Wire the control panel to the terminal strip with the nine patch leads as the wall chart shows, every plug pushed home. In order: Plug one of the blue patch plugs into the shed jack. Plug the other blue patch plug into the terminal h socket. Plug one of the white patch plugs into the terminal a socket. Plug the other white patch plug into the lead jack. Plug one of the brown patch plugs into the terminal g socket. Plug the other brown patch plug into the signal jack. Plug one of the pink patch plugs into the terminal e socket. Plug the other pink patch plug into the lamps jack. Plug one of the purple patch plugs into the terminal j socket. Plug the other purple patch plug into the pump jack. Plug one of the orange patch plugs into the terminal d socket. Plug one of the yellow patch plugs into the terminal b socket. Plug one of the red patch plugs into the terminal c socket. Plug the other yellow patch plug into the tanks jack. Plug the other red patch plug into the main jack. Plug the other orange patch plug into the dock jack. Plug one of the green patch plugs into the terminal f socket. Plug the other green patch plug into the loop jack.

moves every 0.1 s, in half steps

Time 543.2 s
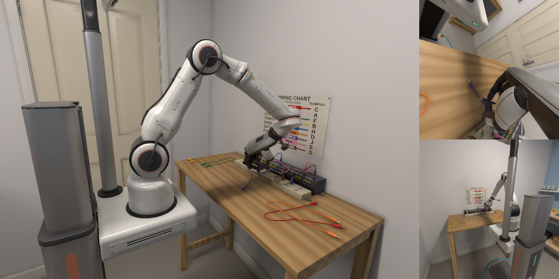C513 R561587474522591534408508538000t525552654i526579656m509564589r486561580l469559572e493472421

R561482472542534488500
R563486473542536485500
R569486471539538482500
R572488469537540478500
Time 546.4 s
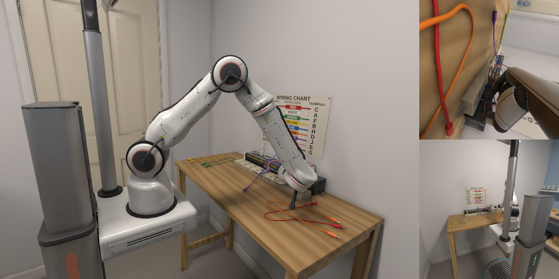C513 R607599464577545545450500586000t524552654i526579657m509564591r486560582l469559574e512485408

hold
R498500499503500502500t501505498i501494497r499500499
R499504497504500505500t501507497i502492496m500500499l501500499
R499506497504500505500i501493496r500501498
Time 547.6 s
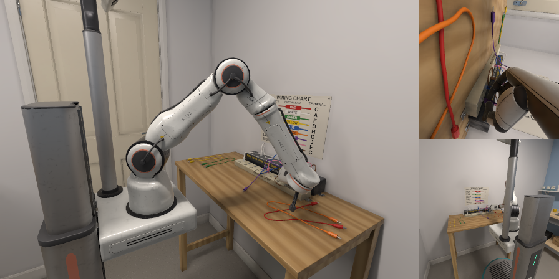C513 R607602463575548546450496586000t522553654i526579657m509563589r486561580l469560572e514487407

hold
hold
R499500502496500500500t504516492i503483490
R498500503492500498500t505519490i504481488
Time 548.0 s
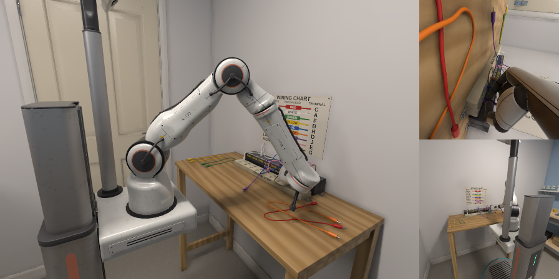C513 R607602464575549545450498586000t522553654i526579657m509563589r486561580l469560572e514487407

R498500503t504514493i503486492m500500503r500499502l501499502
Rt503504498i501497497m500500506r500499506l501497507
Rt502497500i499504499m500496512r500496510l502495508
Rt502496500i499505499m500499508r500498510l501498508
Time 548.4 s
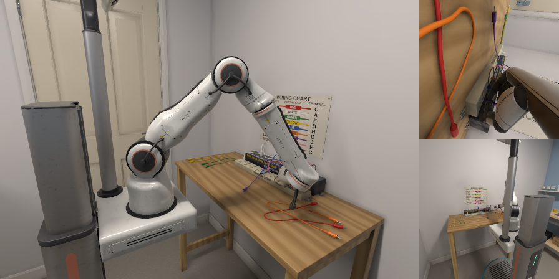C513 R607602464575549544450500586000t524552654i526581656m509561599r486557588l470555580e513486408

Rt501496501i499505501m500500504l500500505
Ri499504501m500500503r500500503l500500503
R497496501i499504501m500500503r500500502
Rm499500503l501500501
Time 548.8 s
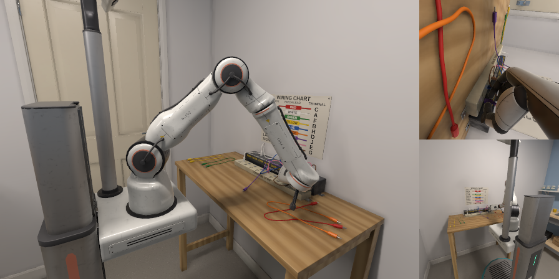C513 R607602464575549544450500586003t525548655i525584656m509561603r486557593l470555584e513486408

R499492502t500501500m499501503r500500501
R501486503
R502474504
R504466505i500500501
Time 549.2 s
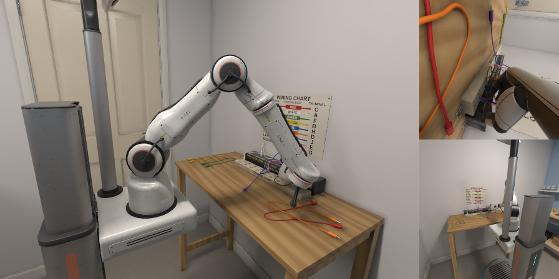C513 R607599464575549544450500586003t525549655i525587657m509562605r486557594l470555585e512485408

R503474502i500498500
hold
Ri500498499
R498498499t500503500i501496500
Rt500505500i501494500
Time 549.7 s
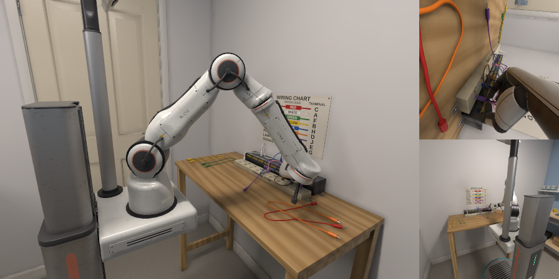C513 R608596465575549544450500586002t525550655i525585657m509562605r486557594l470555585e510483408

hold
Rt500504500i500494500
Rt499504500i500494500
Rt500499499i501494499
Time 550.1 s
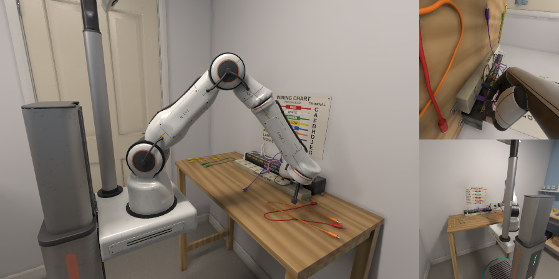C513 R608596465575549544450500586000t524555656i526579658m509561605r486557594l470555585e510483408

Rt500504497i501494497r500500499
Rt502514493i503487492m500500496r500500496l500501497
Rt503522488i504481487l501500496
Rt503523487i504479486m500500495r500500496l501501496
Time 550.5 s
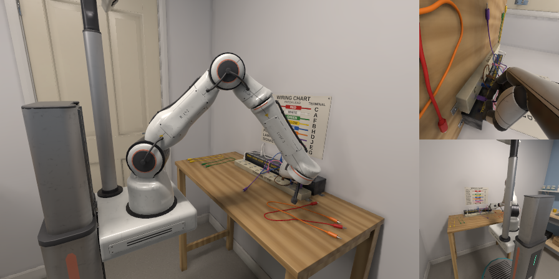C513 R608596465575549544450500586000t525556654i527576657m509562602r486557591l470556582e510483408

Rt503521488m500500495r500500496l501501496
Ri504480487r500500496
R498502499m500500496r500501496l500501497
R498506499t503517491i504483490m500500496r500501496l500501497
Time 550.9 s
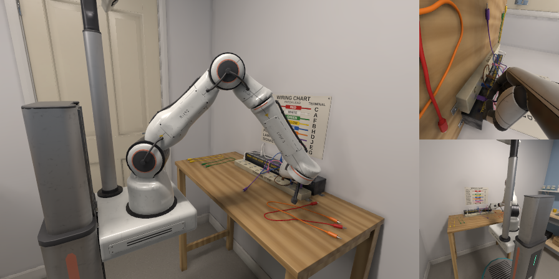C513 R608596464576549544450500586000t524557654i527576656m509562596r486558586l470557577e510483408

R497510498t502513494i502487493m500500496r500501496l500501497
R495516497t503514493i503485492m500500496r499501496l500501497
R493518496t503517491i503483490m500501496r499501497l500501497
R494518499t504519490i504481488r499502498
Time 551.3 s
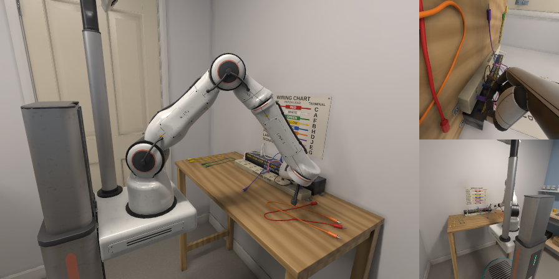C513 R608598464576548544450500586000t524557654i528576657m509562591r486559581l469559573e511484408

R498518499t504521488i503479486m500502498r500502498
R500518500
R503516502t505520489r500502499
R499518502
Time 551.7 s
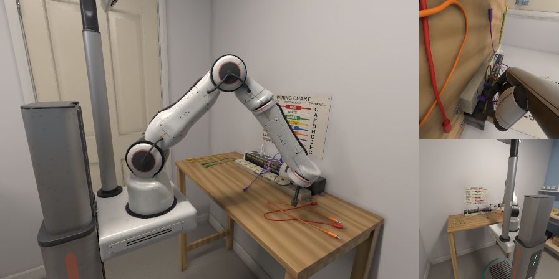C513 R608598464576548544450500586000t522557653i526576656m509564589r486561579l469559572e512485408

R496518500
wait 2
R497508501t505518491i504482489m500500501r500499501l500500501
R497502501t504509496i502490495m500500503r500499502l501497503
R497500501t502496500i499505499m500499509r500498507l501498506
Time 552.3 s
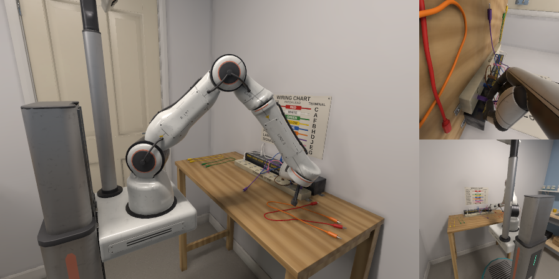C513 R608598464575549544450500586000t523557653i526576656m509564590r486560581l469558573e511484408

Rt502492501i499509500m500498509r500498508l501497510
Rt502491501i499509500
Rm500500503l500499505
Rt500498501i500501501m500500503r500500503
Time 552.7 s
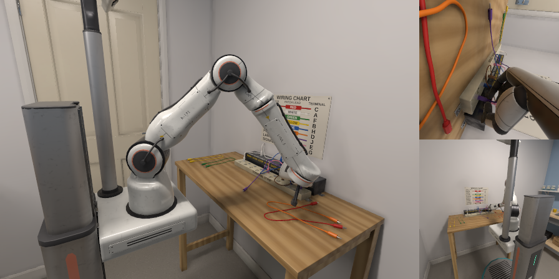C513 R608599464575549544450500586005t525548654i525585656m509562599r486558589l469555583e511485408

Rm500500503l501500502
R496496500t500501500m500500503r500500503
R490496497m500500503r500499502
R484492492m500500503r500499502
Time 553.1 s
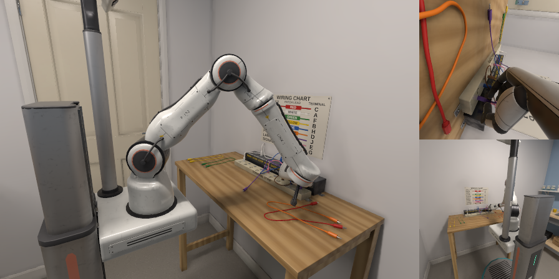C513 R607598464575549544450500586004t525548655i526585657m509562603r486558592l470555585e511484408

R479488488t500498500i500502500m500500503
R473482486
R465476488502500501500
R452476499505496515500
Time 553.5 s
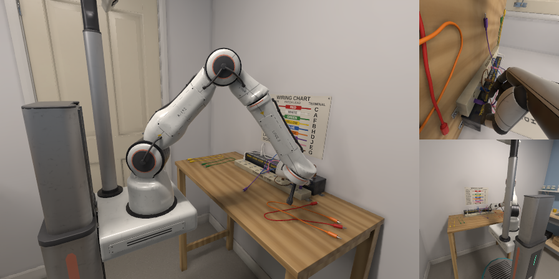C513 R602595462575549544450499586007t525546655i526587657m509562606r486557593l470555585e506480407

R441478509510492530500
R442486519512486542500
R448494525511480548500
R454500526504476551500
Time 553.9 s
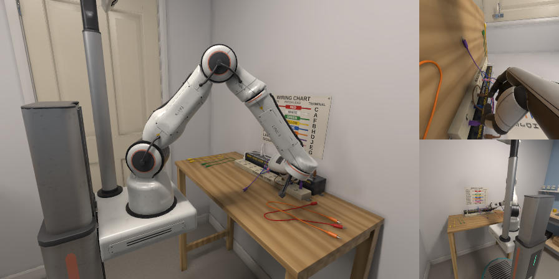C513 R589592466555563554445478581007t525546655i526587657m509562606r486557593l470555585e505479407

R457502525498474550500
R460502525492474549500
R462502524486472547500
R464502525478472545500
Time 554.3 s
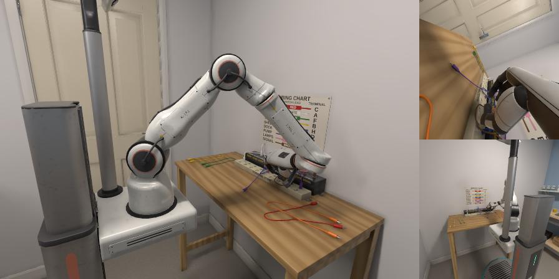C513 R578594471519580556442463572007t525546655i526587657m509562606r486557593l470555585e512485410

R464504525473472542500
R464502525466472538500
R462502524462474533500
R464504525457476528500
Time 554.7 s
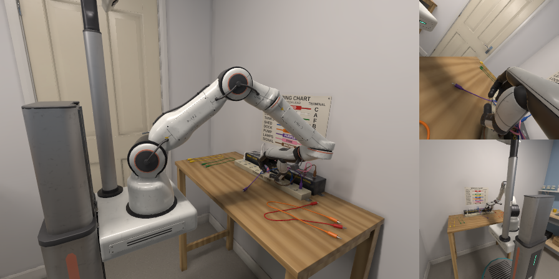C513 R569595475484592535439463570007t525546655i526587657m509562606r486557593l470555585e518492419

R462506524455476524500
R462504524454478519500
R461506523451480515500
R458508524449480511500
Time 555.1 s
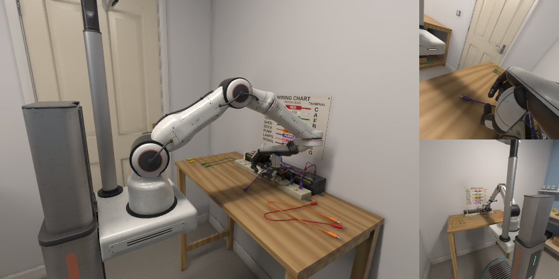C513 R560596478467594497432479570007t525546655i526587657m509562606r486557593l470555585e520499431

R456516523450480510500
R455528517453484509500
R460542509458488508500
R471546499474492505500
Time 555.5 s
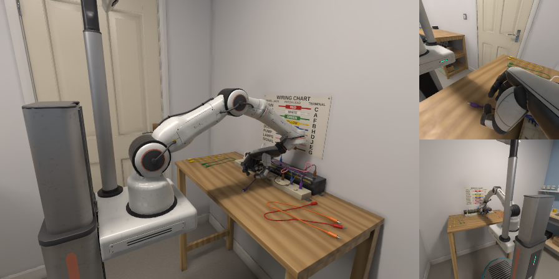C513 R551602480463584460424498565007t525546655i526587657m509562606r486557593l470555585e520508444

R482540491
R492520490
R497504493
hold
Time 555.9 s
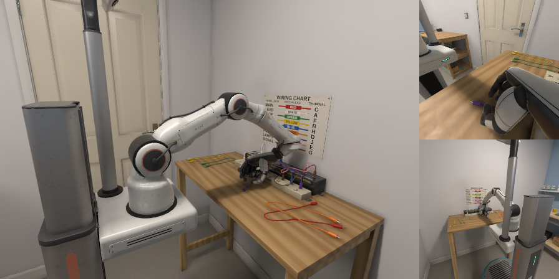C513 R549608478463582456423500564007t525546655i526587657m509562606r486557593l470555585e520511446

hold
R489506484501500498500
R476512469501498498500
R474516466
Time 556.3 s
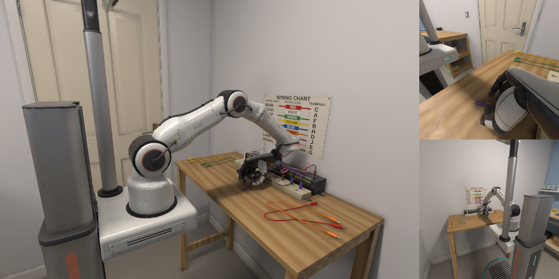C513 R547609475464582456423500563007t525546655i526587657m509562606r486557593l470555585e519508444

R479518473
R487520483
R492520490
R496516495
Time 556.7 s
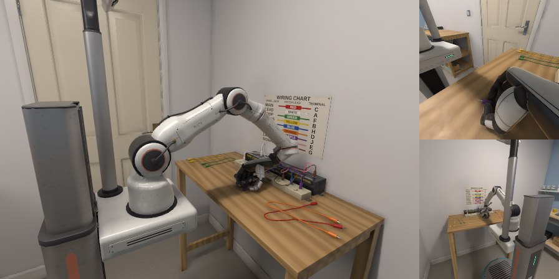C513 R544614471464582456422500563007t525546655i526587657m509562606r486557593l470555585e519506443

R499510497
R498508499i499500500
Rt498503500i499497500
Rt499505501i500496501
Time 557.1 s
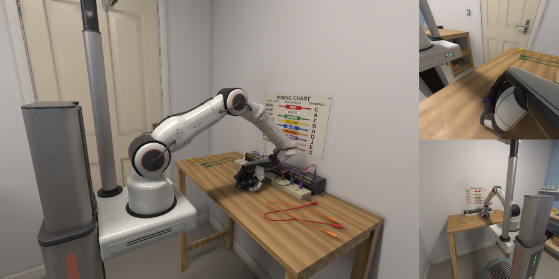C513 R544614471464582456422500563006t526546654i525586656m509562606r486557593l470555585e519507443

Ri500496501
Ri500496501
Rt498503500i500496500
Ri500496501
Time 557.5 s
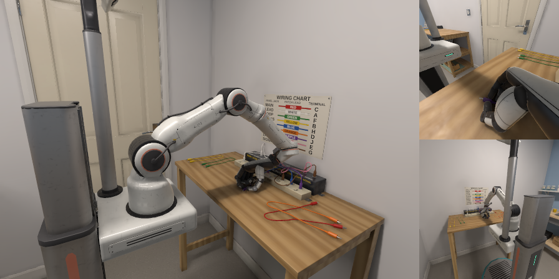C513 R544614471464583456422500563000t527551655i526582656m509562606r486557593l470555585e519507443

Rt498498500i500501500
Rt498502499i500497499m500500499r500500499l500501498
Rt499506498i501494498m500499495r500500496l501500496
Rt498508497i501492497l501500496
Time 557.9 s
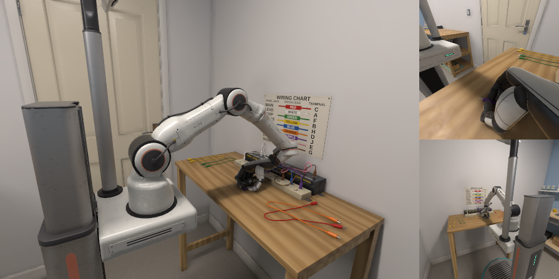C513 R544615471464583456422500563000t527551654i526580655m509561604r486557592l470556583e519507443

Rm500500495r500500496l501501496
Rm500500495r500500496l501501496
Rr500500496
Rt499507498m500500496r500501496l500501497
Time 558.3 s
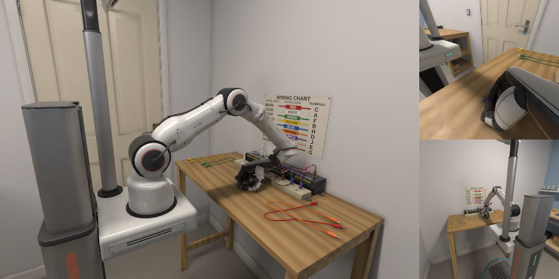C513 R544615471464582456422500563000t527552653i526579655m509561597r486557586l471556578e519507443

Rm500500496r499501496l500501497
R497502498
R497484498m500500496r499501497l500501497
R501462498505502499500
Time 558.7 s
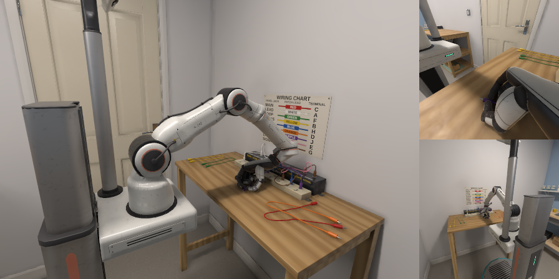C513 R544614471464582456422500563000t526552654i526580656m509561593r486558582l470558575e519506443

R511440502519510492500i501494498m500501497r500502498l500501498
R523430504532518489500t500505498m500502498r500502498l500501498
R536432506542524485500t500506497l500501499
R544444508546526481500t500507497i501493497m500502499r499502499
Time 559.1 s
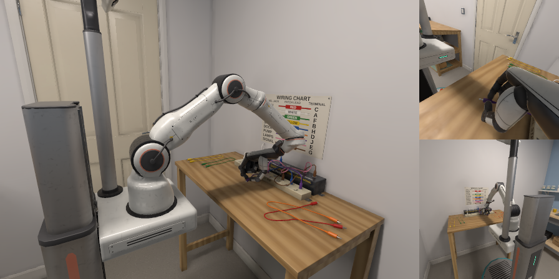C513 R549601474468592478430492571000t525552654i526580656m509563589r486560580l469559572e514494434

R548452510548528478500i501492496
R548458510547528477500t500508497
R549462511543528475500t500507497i501493497
R549464511541528471500t501508496i502492496
